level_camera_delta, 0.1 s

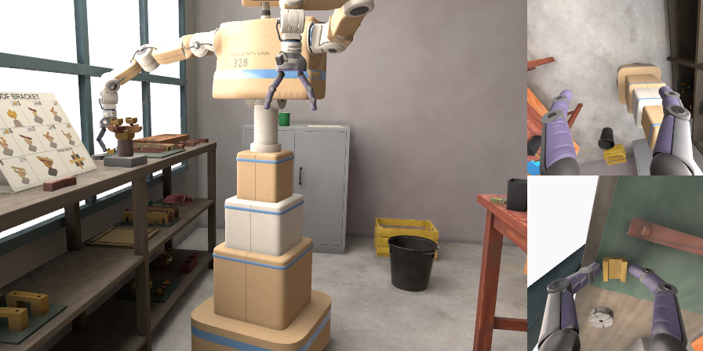R -700 229 2027, 0 100 0, 99 0 12, 41, tips 0 -29 146, 0 28 147. L 78 12 1305, 0 100 0, -90 0 44, 126, tips 0 75 146, 0 -74 147. Base. Camera 1078, 0 17 99, 100 -1 0

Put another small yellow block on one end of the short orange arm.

R499500500500500500499t500501500i500500500 L500500500 B500500500
